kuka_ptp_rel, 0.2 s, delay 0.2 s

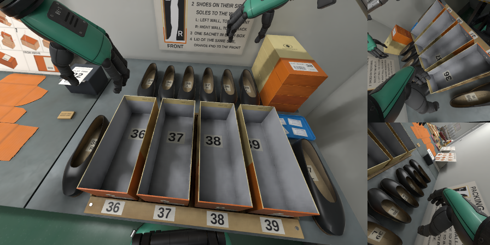R joints 93 46 -53 72 96 -81 -63, 652 -248 214, 34 -6 -94, 17 98 0, 72, tips 15 3 125, 21 91 125, 4 90 125, -12 91 122, -27 92 108. L joints 81 47 -37 121 91 -106 -25, 430 156 219, 22 31 -93, -7 95 30, 63, tips 15 -7 124, 21 -86 126, 4 -86 125, -13 -86 122, -27 -88 109. Torso joints 172. Base. Head -5 41. Camera 176 -7 406, 60 -6 -80, -8 -100 2

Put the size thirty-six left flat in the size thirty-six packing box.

R: PTP_REL {A1 -0.86, A2 0.28, A3 0.03, A4 0.47, A5 -0.07, A6 0.64, A7 -0.18}
R: GRIP(71.8)
L: GRIP(63.1)
